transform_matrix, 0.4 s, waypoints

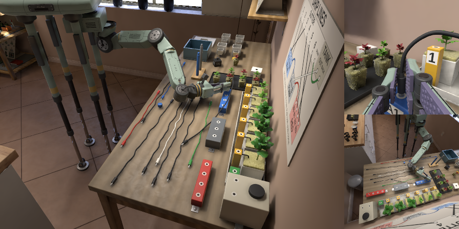R 866 -425 68, 96 27 -4, 27 -96 3, 11. Base. Camera 534 -1446 724, 4 78 -63, 100 -6 -1
matrix: 0.034 0.275 0.961 0.866 0.040 -0.961 0.274 -0.425 0.999 0.029 -0.044 0.068; gripper: 0.011
base: 0.000 0.000 0.000

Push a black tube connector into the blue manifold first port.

matrix: 0.042 0.274 0.961 0.867 0.040 -0.961 0.273 -0.425 0.998 0.027 -0.052 0.050; gripper: 0.000
